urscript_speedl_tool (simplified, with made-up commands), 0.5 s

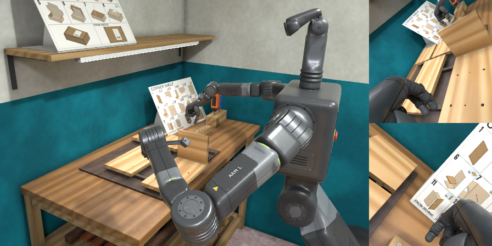R 63 582 1663, 0 100 -1, -87 1 50, 8, tips 15 31 124, 16 63 125, 6 44 75, -10 40 66, -21 39 60. L -82 525 1015, -3 97 25, 9 25 -96, 38, tips 15 -21 125, 24 -74 125, 6 -73 125, -10 -40 66, -21 -39 59. Base. Camera 689, 1 34 94, 100 -3 0

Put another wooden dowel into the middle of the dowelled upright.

right: speedl(in_tool([-0.009, 0.001, 0.038, -0.01, 0.00, 0.00]), a=5)
right: rq_move(233)
right: set_thumb([0.000, 0.000, 0.000])
right: set_index([0.000, 0.000, 0.000])
right: set_middle([0.000, 0.000, 0.000])
right: set_ring([0.000, 0.000, 0.000])
right: set_little([0.000, 0.000, 0.000])
left: speedl(in_tool([0.000, 0.000, 0.000, 0.00, 0.00, 0.00]), a=5)
left: rq_move(154)
left: set_thumb([0.000, 0.000, 0.000])
left: set_index([0.000, 0.000, 0.000])
left: set_middle([0.000, 0.000, 0.000])
left: set_ring([0.000, 0.000, 0.000])
left: set_little([0.000, 0.000, 0.000])
set_base([0.000, 0.000, 0.000])
